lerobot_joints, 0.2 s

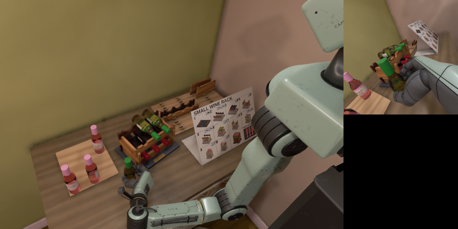R joints -77 -1 99 -67 -101 156, 402 322 111, 81 30 -51, 34 -94 0, 39, tips 19 27 148, 30 86 150, 8 86 149, -14 49 71. Torso joints 753. Base. Camera -141 429 1012, 63 -34 -70, -42 -91 6
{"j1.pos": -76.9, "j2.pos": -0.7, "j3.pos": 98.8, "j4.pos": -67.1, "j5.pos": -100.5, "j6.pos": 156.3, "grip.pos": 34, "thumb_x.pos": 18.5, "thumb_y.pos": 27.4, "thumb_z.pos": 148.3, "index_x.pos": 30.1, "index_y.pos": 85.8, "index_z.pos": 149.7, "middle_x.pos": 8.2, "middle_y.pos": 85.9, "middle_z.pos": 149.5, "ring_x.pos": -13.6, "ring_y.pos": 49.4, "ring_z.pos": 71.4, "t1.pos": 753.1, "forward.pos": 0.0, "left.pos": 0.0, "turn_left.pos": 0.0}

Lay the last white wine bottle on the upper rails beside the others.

{"j1.pos": -77.0, "j2.pos": -0.5, "j3.pos": 99.7, "j4.pos": -67.8, "j5.pos": -101.3, "j6.pos": 155.6, "grip.pos": 22, "thumb_x.pos": 22.7, "thumb_y.pos": 60.2, "thumb_z.pos": 138.2, "index_x.pos": 28.6, "index_y.pos": 69.3, "index_z.pos": 145.7, "middle_x.pos": 7.9, "middle_y.pos": 69.2, "middle_z.pos": 144.1, "ring_x.pos": -13.6, "ring_y.pos": 50.4, "ring_z.pos": 68.4, "t1.pos": 753.3, "forward.pos": -0.1, "left.pos": 0.0, "turn_left.pos": 0.0}
